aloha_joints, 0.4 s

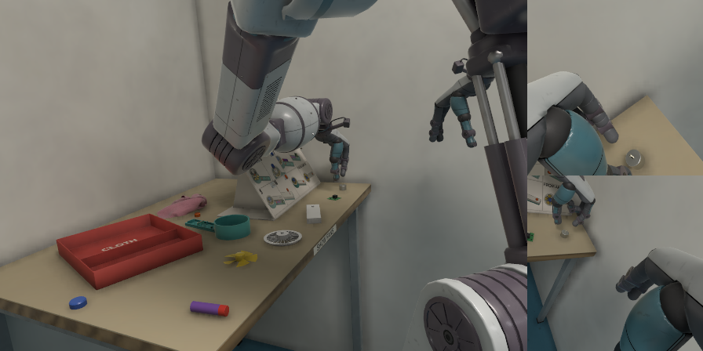R joints 11 34 10 138 32 -93 19, 496 -339 188, 0 0 -100, 100 0 0, 119, tips 21 -14 152, 30 130 154, 6 130 155. L joints 65 9 -55 71 42 -59 1, 804 -139 59, 1 0 -100, -71 70 -1, 19, tips 21 -30 153, 23 -85 154, 9 -55 93. Torso joints 524. Base. Camera -432 378 358, 96 -20 -21, -22 -97 -8
[1.138, 0.160, -0.963, 1.244, 0.730, -1.035, 0.026, 0.16, 0.021, -0.030, 0.153, 0.023, -0.085, 0.154, 0.009, -0.055, 0.093, 0.189, 0.601, 0.168, 2.405, 0.551, -1.619, 0.333, 1.00, 0.021, -0.014, 0.152, 0.030, 0.130, 0.154, 0.006, 0.130, 0.155, 0.524, 0.000, 0.000, 0.000]

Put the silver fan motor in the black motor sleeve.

[1.120, 0.137, -0.967, 1.184, 0.728, -0.986, 0.001, 0.16, 0.022, -0.030, 0.153, 0.023, -0.086, 0.154, 0.009, -0.055, 0.092, 0.189, 0.601, 0.168, 2.406, 0.552, -1.619, 0.333, 1.00, 0.021, -0.014, 0.152, 0.030, 0.130, 0.154, 0.006, 0.130, 0.155, 0.523, 0.000, 0.000, 0.000]
